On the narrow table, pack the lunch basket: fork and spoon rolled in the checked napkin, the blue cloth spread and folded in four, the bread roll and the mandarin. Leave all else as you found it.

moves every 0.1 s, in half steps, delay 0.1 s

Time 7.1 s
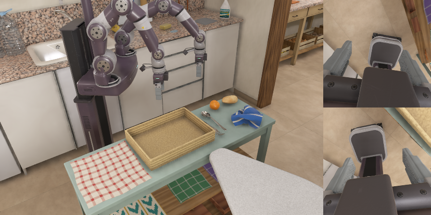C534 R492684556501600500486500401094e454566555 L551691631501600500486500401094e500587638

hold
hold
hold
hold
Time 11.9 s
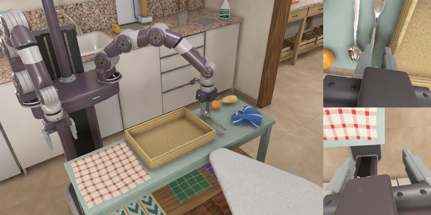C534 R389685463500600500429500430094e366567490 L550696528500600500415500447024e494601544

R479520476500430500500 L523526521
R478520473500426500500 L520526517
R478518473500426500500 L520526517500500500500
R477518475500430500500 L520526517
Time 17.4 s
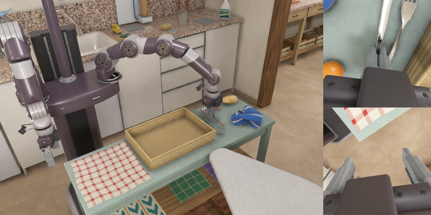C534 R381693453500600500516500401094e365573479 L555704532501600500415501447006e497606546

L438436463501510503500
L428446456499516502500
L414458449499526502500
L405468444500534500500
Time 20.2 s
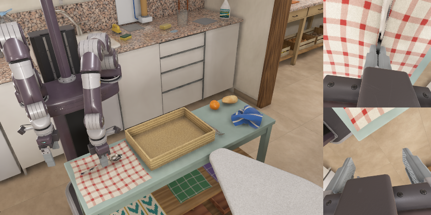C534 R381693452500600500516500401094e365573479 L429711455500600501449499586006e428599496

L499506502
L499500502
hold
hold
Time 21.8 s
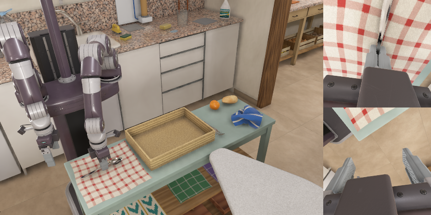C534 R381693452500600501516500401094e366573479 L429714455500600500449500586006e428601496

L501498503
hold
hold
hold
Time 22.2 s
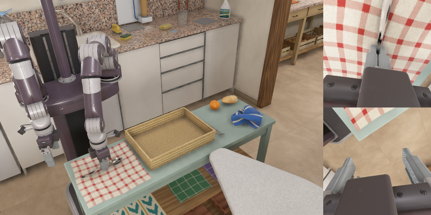C534 R381693452500600501516501401094e366573479 L429714455500600500449500586006e428601496

hold
hold
L499498502500500500514
hold
hold
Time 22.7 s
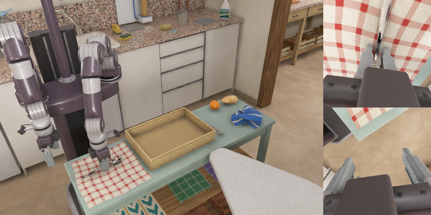C534 R381693452500600501516500401094e366573479 L429714455500600500449499586020e428600496

hold
L501496503
L501486503498500499500
L503470506
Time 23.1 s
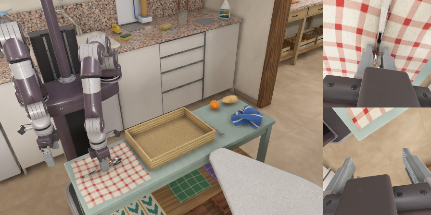C534 R381693452500600501516501401094e366573479 L429713455500600500449500586020e428600496

L512450511500496500500
L529436517500492500500
L550430530500486500500
L569432540500480500500
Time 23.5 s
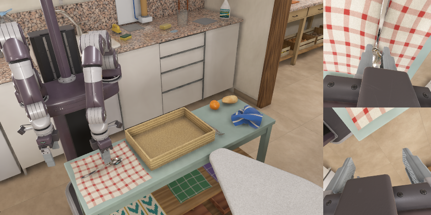C534 R381693452500600501516501401094e366573479 L436700458500600499444501583020e432589503

L585446549501470498500
L596462554503462499500
L607480560502456501500
L612490562501450498500
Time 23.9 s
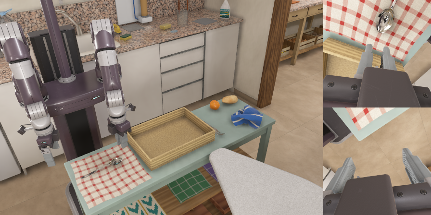C534 R381693453500600501516501401094e366573479 L453691468500600499427500568020e439582510

L615494564501448498500
L614494566501448498500
L613494565501448498500
L614496563501450498500
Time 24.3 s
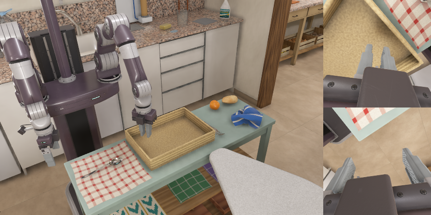C534 R381693453500600501516500401094e365573479 L479690482500600499406500535020e453579518

L614498563501452498500
L614500563501454498500
L612502562501456498500
L612504562501460498500
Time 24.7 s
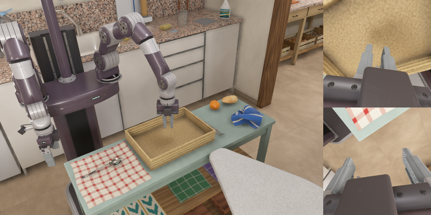C534 R381693453500600500516500401094e365573479 L504690495499600499400499499020e467581526

L610506561501462498500
L610506561502462496500
L609506563502462496500
L606510561501464498500
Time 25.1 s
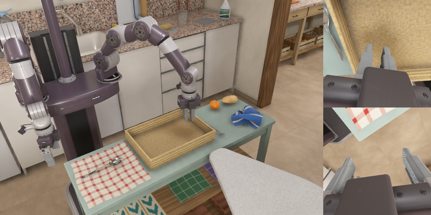C534 R381693453500600500516500401094e365573479 L528691508500600499405500470020e480588533

L598518555501468498500
L583530545501476498500
L561544534501488498500
L543550525501496498500
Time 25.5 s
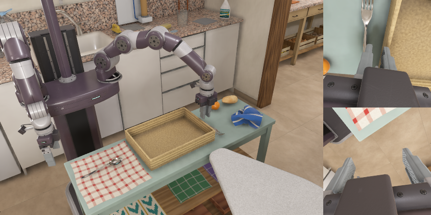C534 R381693453500600500516500401094e365573479 L548697519499600500413499451020e492601539

L528540516
L513524509
hold
L499500502
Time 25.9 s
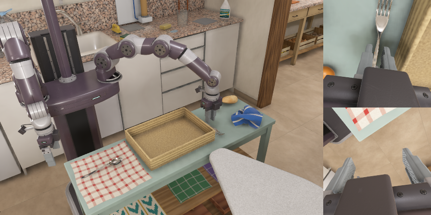C534 R381693453500600500516500401094e365573479 L553704522500600500413500451020e497611541

hold
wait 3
L496498500
L494498499
hold
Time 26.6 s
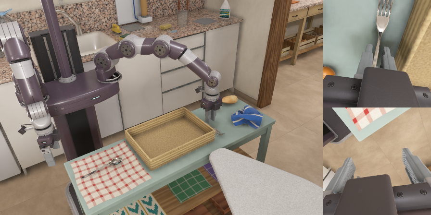C534 R381693453500600500516500401094e366573479 L553705522500600500413500451020e497611541

hold
L497496501
hold
L497504501500498500500
L497512501500496500500
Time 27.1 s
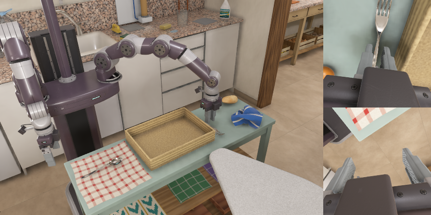C534 R381693453500600500516500401094e366573479 L553705522500600500413500450020e497611541

L495524502498494499500
L495532502499494497500
L497526501
L498516499
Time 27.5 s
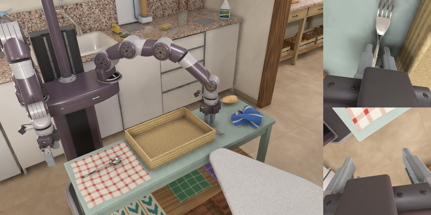C534 R381693453500600500516500401094e366573479 L553711522501600500415500447020e498614541

L497508501500500500500
hold
hold
L497496501500500500480
hold
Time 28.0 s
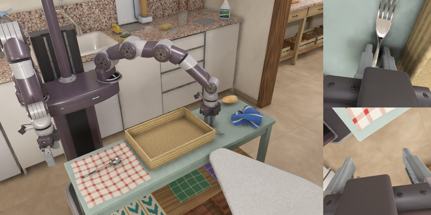C534 R381693453500600500516500401094e365573479 L553713522500600500415500447020e498616541

hold
hold
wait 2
L497488501
L496478500
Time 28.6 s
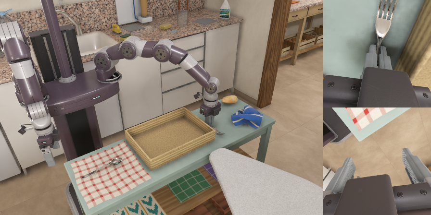C534 R381693453500600500516500401094e366573479 L553713522500600500415500447007e498616541

L493456496
L487436495499498497500
L472426488499494497500
L455426479500490500500
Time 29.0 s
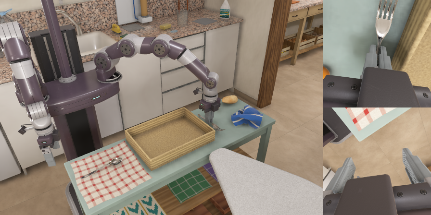C534 R381693453500600500516500401094e365573479 L552704522502600499416501446007e496608541

L432438465501480503500
L413454455500468504500
L399470448501460503500
L392482444501454503500
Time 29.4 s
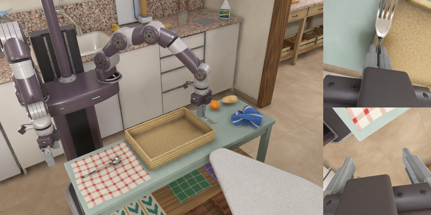C534 R381693453500600500516500401094e366573479 L538691514502600499425501434007e486593538

L388492442501450503500
L385496440501446503500
L385498438499446502500
L385498438499448502500
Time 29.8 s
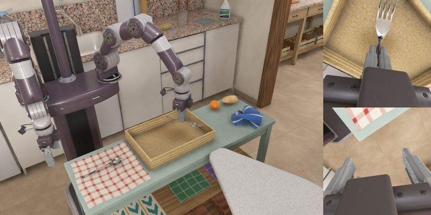C534 R381693453500600500516500401094e366573479 L511689500501600501460501409007e470582529

L386498441499450502500
L386500441499452502500
L389500440499456502500
L391502441499460502500
